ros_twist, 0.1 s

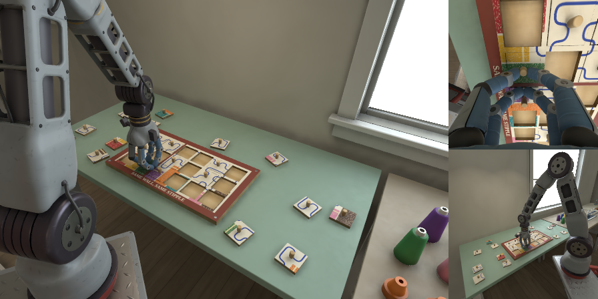R 613 -215 37, -1 1 -100, 56 -83 -1, 8, tips 18 -11 147, 18 13 147, -18 7 146, -18 -6 146. Base. Camera -123 -160 604, 74 -32 -59, -39 -92 1

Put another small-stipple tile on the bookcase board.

twist: {linear: {x: 0.000, y: 0.000, z: 0.000}, angular: {x: 0.00, y: 0.00, z: 0.00}}
gripper: {position: 0.008}
thumb: {thumb_x: 0.000, thumb_y: 0.000, thumb_z: 0.000}
index: {index_x: 0.000, index_y: 0.000, index_z: 0.000}
middle: {middle_x: 0.000, middle_y: 0.000, middle_z: 0.000}
ring: {ring_x: 0.000, ring_y: 0.000, ring_z: 0.000}
cmd_vel: {linear: {x: 0.000, y: 0.000}, angular: {z: 0.00}}
